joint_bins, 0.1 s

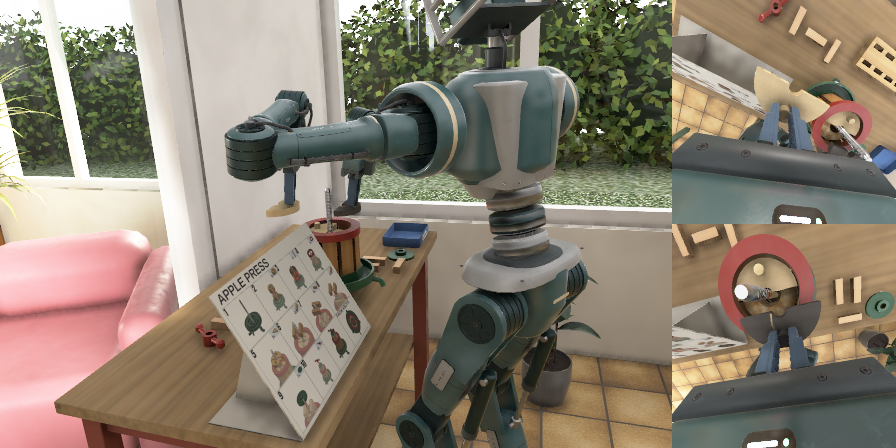R joints 81 3 -84 98 -107 92 63, 391 91 273, 15 9 -98, 50 -87 0, 14. L joints 88 76 -77 129 -90 100 98, 353 315 335, 8 8 -99, 71 -70 0, 14. Torso joints 438. Base. Camera -655 1003 648, 74 -60 -30, -65 -76 -6

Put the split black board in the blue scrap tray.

128 138 131 128 129 128 118 1 133 114 123 131 130 129 146 1 126 128 128 128
